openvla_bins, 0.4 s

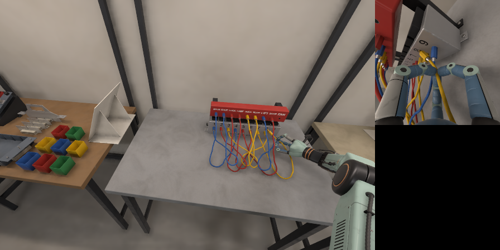R 519 92 886, -46 -30 84, 16 90 41, 2, tips 0 -11 134, 8 4 133, -7 3 132. Base. Camera 1565, 0 -75 -66

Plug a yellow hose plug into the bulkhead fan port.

133 122 113 128 129 129 0 128 128 128 128 128 128 128 128 128 128 128 128
